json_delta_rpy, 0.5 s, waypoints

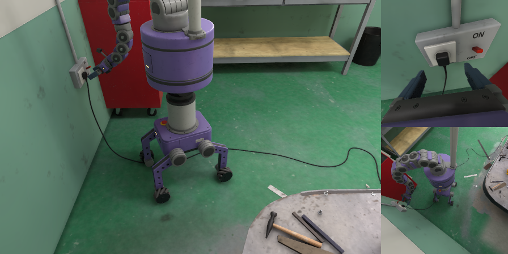R 423 -446 195, 79 -33 -51, -38 -92 1, 94. Base. Camera 387 1138 906, -28 -73 -62, -93 37 -2

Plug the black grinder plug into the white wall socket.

{"arm": {"position": {"x": -69.4, "y": 29.0, "z": 25.7}, "rotation": {"roll": 0.1, "pitch": -0.1, "yaw": 0.7}}, "base": {"forward": 0.2, "left": 0.1, "turn_left": 0.0}}
